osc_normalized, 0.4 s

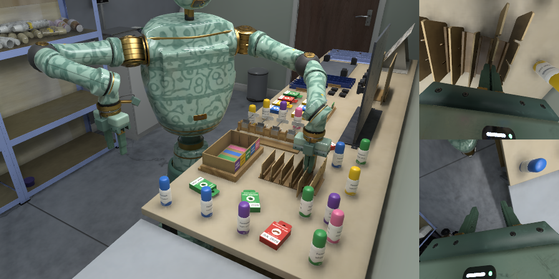R 410 -369 186, 0 1 -100, 86 52 0, 51. L 588 232 62, 0 0 -100, 80 60 0, 2. Base. Camera 1355 -420 697, -82 31 -48, 36 93 -2

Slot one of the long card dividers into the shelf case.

[0.000, 0.000, 0.000, 0.000, 0.000, 0.000, 0.08, -0.008, -0.007, 0.429, 0.000, 0.000, 0.000, 1.00, 0.000, 0.000, 0.000]
